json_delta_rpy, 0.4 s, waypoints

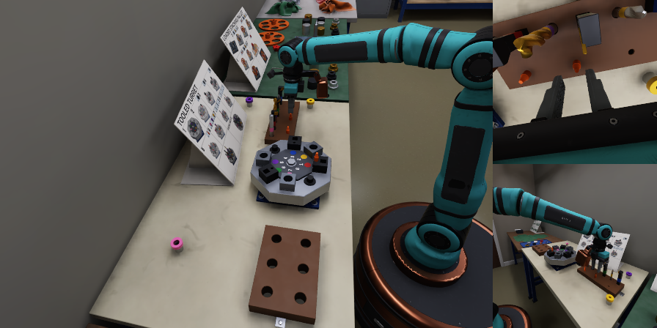R 623 -323 888, 0 1 -100, -3 -100 -1, 30. Camera 557 710 1573, 19 -70 -69, -98 -19 -7

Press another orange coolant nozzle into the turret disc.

{"arm": {"position": {"x": 1.6, "y": -3.2, "z": -9.4}, "rotation": {"roll": -0.4, "pitch": 0.0, "yaw": -0.2}}}
